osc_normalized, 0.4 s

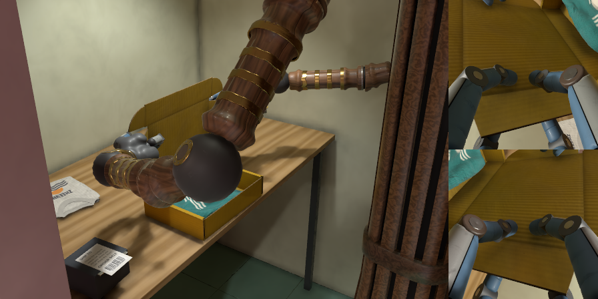R 626 19 218, 27 91 -31, 74 1 67, 30, tips 0 -25 179, 25 0 179, 0 25 179, -25 -1 178. L 581 295 218, 55 -77 -31, -70 -23 -67, 30, tips 0 25 179, 25 0 179, 0 -25 179, -25 0 179. Base. Camera -461 1039 829, 64 -64 -43, -71 -70 -1

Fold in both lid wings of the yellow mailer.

[0.023, -0.017, 0.001, -0.002, 0.001, -0.014, 0.69, 0.000, 0.000, 0.000, 0.000, 0.000, 0.000, 0.000, 0.000, 0.000, 0.004, 0.007, 0.004, 0.032, 0.011, 0.004, -0.001, 0.001, -0.007, 0.69, 0.000, 0.000, 0.000, 0.000, 0.000, 0.000, 0.000, 0.000, 0.000, 0.000, 0.000, 0.000, 0.000, 0.000, 0.000]
